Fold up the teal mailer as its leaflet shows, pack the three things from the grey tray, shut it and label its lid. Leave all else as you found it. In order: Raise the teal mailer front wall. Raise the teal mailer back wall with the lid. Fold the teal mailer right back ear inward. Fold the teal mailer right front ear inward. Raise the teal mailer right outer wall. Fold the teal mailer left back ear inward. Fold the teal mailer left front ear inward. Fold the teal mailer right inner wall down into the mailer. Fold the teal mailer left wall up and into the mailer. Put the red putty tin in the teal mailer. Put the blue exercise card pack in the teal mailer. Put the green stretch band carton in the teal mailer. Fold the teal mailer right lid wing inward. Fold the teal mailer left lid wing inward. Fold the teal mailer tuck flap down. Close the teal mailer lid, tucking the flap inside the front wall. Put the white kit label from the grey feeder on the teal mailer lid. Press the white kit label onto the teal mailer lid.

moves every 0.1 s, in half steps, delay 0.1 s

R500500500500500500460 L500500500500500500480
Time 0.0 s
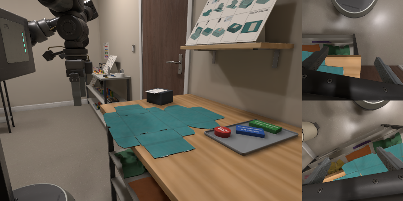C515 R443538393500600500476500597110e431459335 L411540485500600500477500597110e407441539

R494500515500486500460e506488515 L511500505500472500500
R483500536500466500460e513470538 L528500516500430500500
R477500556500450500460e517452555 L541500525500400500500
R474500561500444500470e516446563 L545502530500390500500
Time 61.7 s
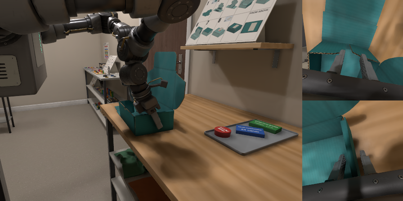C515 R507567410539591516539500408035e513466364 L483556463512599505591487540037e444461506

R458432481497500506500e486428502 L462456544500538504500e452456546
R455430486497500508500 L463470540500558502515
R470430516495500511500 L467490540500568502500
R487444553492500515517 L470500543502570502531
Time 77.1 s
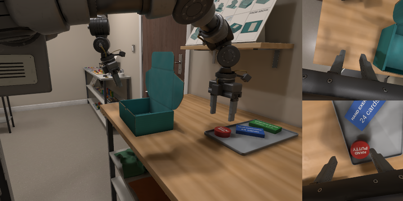C515 R566558409500600500543500410078e524466367 L459542482531594515543500410035e427443521

R482500437500508502500 L500500466500508500500 B512500522
R482498433500508500500 L502500464500508500500 B512500522
R482500431500508500500 L504500464500508500500 B512500522
R486500434500508500500 L506500465500508500500 B512500520
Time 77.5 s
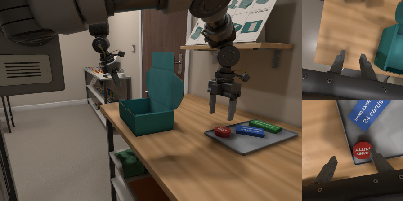C515 R566558411500600500544500410078e531464364 L459542482531594515544500410035e428443520

R486500436500508500500 L508500467500510500500 B511500519
R487500440500508502500 L510500471500508500500 B509500516
R489500446500508502500 L509500473500508500500e519494478 B507500514
R494498453500508500500 L509498477500506500500 B506500510
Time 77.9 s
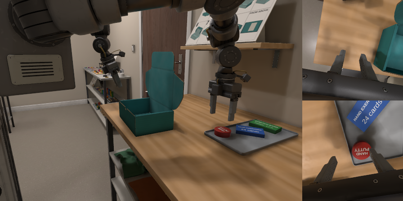C515 R566558409500600500543500410078e540462360 L459542481531594515543500410035e430442520

R495498461500506500500 L508498481500506500500 B504500507
R498500469500504500500 L510500487
R499500478 L509500489500504500500
R500500482500502500500 L507500493500504500500
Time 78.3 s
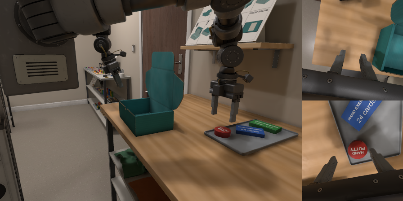C515 R566558406500600500542500409078e541462356 L461542480531594515542500409035e431442519

R500500486500502500500 L505500495
hold
hold
hold
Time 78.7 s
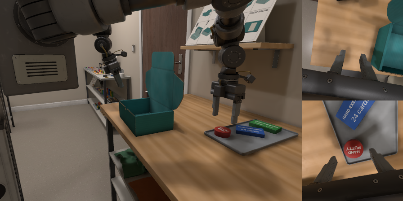C515 R566558404500600500541500409078e541462354 L462542479531594514540500409035e432442518

R500504500
R498530498
R497558496e508550501
R499562496e506550497
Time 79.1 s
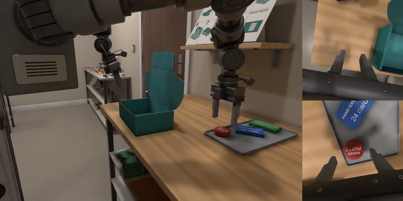C515 R566564403500600500541500409078e542467354 L462542479532594514540500408035e432442518

R500546498e504536500
R500522500
hold
R498500500
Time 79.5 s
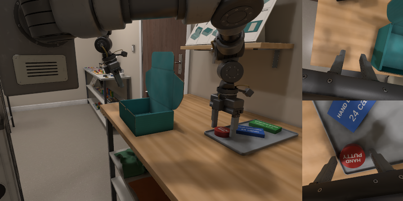C515 R566570403500600500541500409078e542471354 L462542479531594514540500408035e432442518

R500500500500500500460
R500500500500500500460
R500500500500500500460
R500500500500500500460
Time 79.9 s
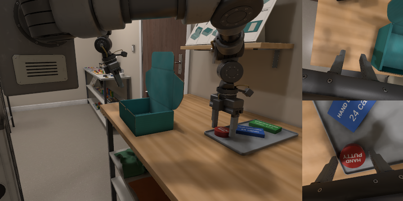C515 R566570403500600500541500409059e542472354 L462542479531594514540500408035e432442518

R500500500500500500460
R500500500500500500490
R500498500500500500490
R498488500500500500490
R498472500
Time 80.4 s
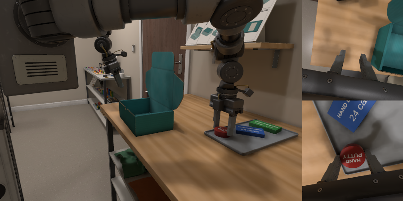C515 R566570403500600500541500409056e542471354 L462542479531594514540500408035e432442518

R493448505
R489432511
R489448509
hold
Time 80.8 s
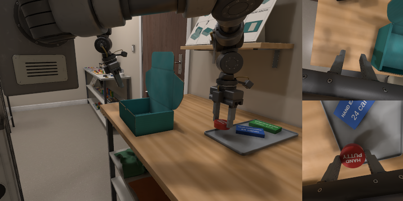C515 R565561404500600500541500409056e542466353 L462542479531594514540500408035e432442518

hold
hold
hold
hold
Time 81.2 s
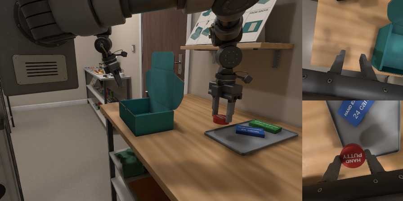C515 R564558405500600500541500409056e542465353 L462542479531594514540500408035e432442518

R498498500
hold
R500498498
hold
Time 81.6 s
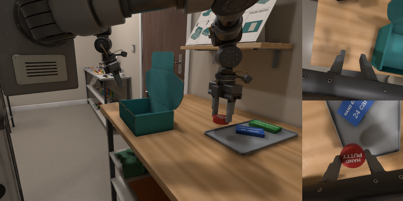C515 R564558405500600500541500409056e542465353 L462542479531594514540500408035e432442518

R500498500
hold
hold
R484464468
R470430436
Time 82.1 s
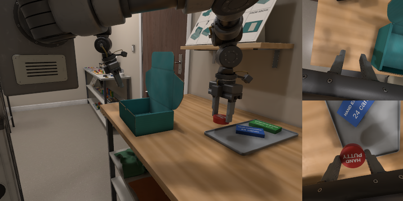C515 R564558404500600500541500409056e542465352 L462542479531594514540500408035e432442518

R458408420e478446405
R451406423e470438414
R446406433e465436423
R442406444e460434433
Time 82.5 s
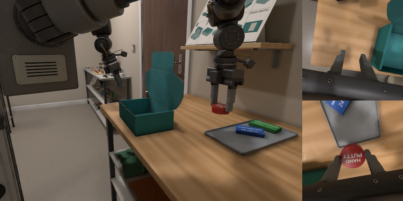C515 R555539389501600501540501409056e535452331 L462542479531594514540500408035e432442518

R435406458e457432444
R425406469e455430458
R415406485e455428474
R411414505e455424492
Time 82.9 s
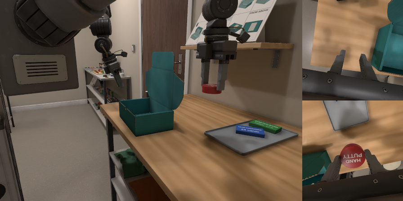C515 R542520381501600501540500409056e526438321 L462542479531594514540500409035e432442518

R408424527e462426515
R406434545e470434533
R406448563e477440554
R408460575e479444570
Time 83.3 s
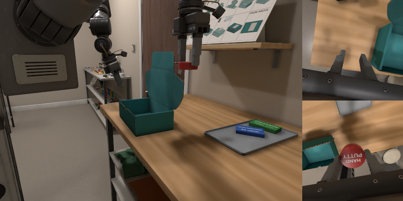C515 R525507386501600500540500408056e521427324 L462542479531594514540500409035e432442518

R413472584e489454585
R416484592e494464598
R417498597
R421512599
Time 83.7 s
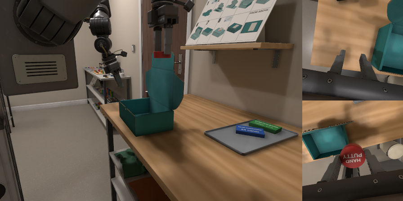C515 R508501402501600500540499408056e518417341 L462542479532594514540500408035e432442518

R427526600
R431540600e488500631
R438556593e488514629
R445572584e490530626
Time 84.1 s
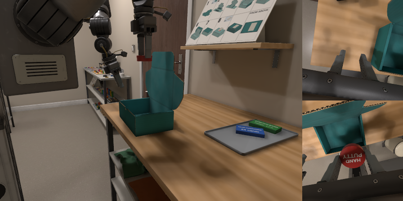C515 R493506422500600499540499409056e516415367 L462542479531594514540500409035e432442518

R455590571e497550619
R464602560e500564611
R472612545e504574599
R480618532e507584588
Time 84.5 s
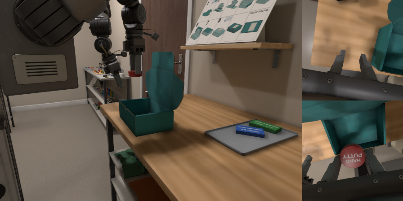C515 R483526438500600499540499409056e515427397 L462542479531594514540500409035e432442518

R488622519e513592574
R493622511e512596562
R497608506e510588548
R498592502e508574535
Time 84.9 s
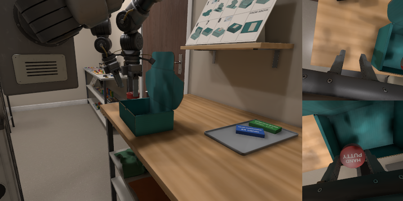C515 R481550442500600500540500409056e518446410 L462543479531594514540500409035e432442518

R498584500
R498578498
R500556500
R500532500500500500511
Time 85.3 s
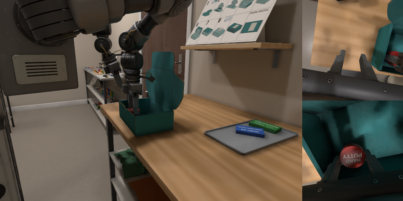C515 R481566442500600500540500409056e519457414 L462542479532594514540500408035e432442518

R500512500
hold
hold
hold
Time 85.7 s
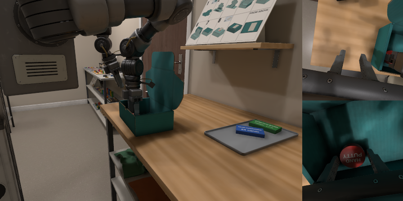C515 R481570442500600500540500409067e519461415 L462542479531594514540500408035e432442518

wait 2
R500476500
R498454500
R498444500
R500440498
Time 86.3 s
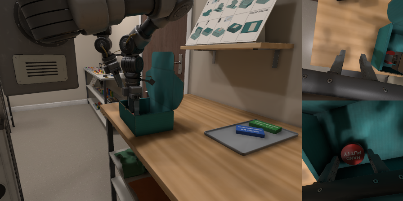C515 R481564442500600500540500409067e519455413 L462542479531594514540500408035e432442518

R502408496e492418467
R505374493e489390446
R512356481e487382424
R518358468e492392406
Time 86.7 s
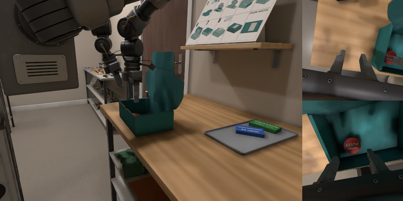C515 R481547442500600500540500409067e517441407 L462543479531594514540500408035e432442518

R532364454e496404387
R544374439
R558390421500506498500
R568408406499512496504
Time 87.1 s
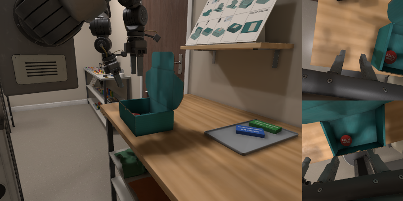C515 R489516431500600500540500408067e517418377 L462542479532594514540500408035e432442518

R580432395499522494500e502472357
R588452392499532492507e501488363
R598474391497536490500e506508374
R604492392498536488500e508524386
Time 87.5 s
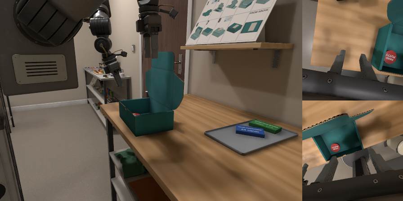C515 R505503410505600501523499403074e517416348 L462542479532594514540500408035e432442518

R611510399498534488500e514536401
R616524408497534490504e520546418
R620542424497532490500e525552443
R626556439498532488500e531556464
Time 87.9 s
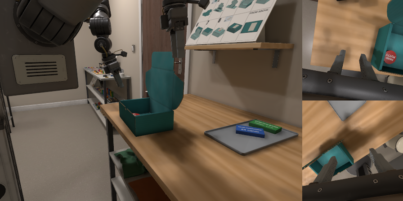C515 R524504392511599498503498400078e520422333 L462542479532594514540500408035e432442518

R628570460498532488500e536556488
R626578479499530488500e539556513
R623588499499528490500e543556542
R617592519499526490500e543552562
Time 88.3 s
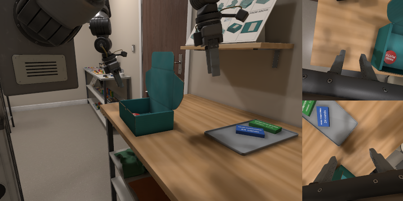C515 R553520383518598494478498402078e529436332 L462542479532594514540500409035e432442518

R610596538499524490500
R604598551499522490500e543568590
R595596564499518492500e540580600
R590596572499514492500e533592607
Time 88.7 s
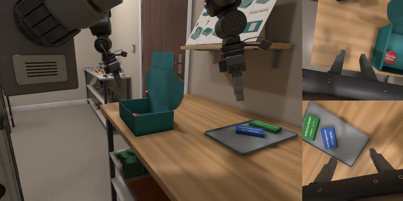C515 R572536390521597491464499407078e536445345 L462542479532594514540500409035e432442518

R583598581501508494500e522596616
R573592580e510596612
R546558554e503566577
R519524523
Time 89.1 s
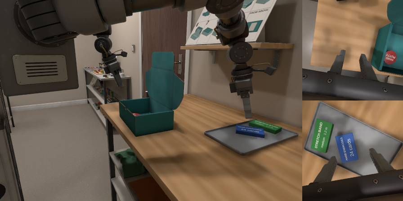C515 R589555406523597489458500409078e540464368 L462542479531594514540500409035e432442518

hold
R498500498
hold
R502520498
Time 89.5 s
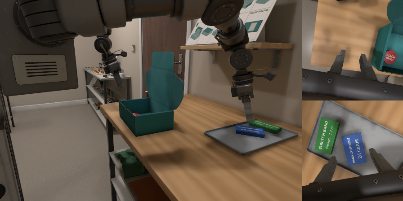C515 R592558408524597489458500409078e540467372 L462542479532594514540500408035e432442518

R505552493
R506568487e506558497
R505558491
R505538495500502500500
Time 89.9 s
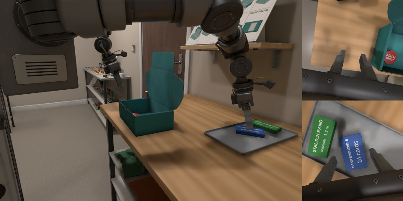C515 R592567407524597489458500409078e541474372 L462542479532594514540500409035e432442518

hold
hold
hold
R498500500500500500460
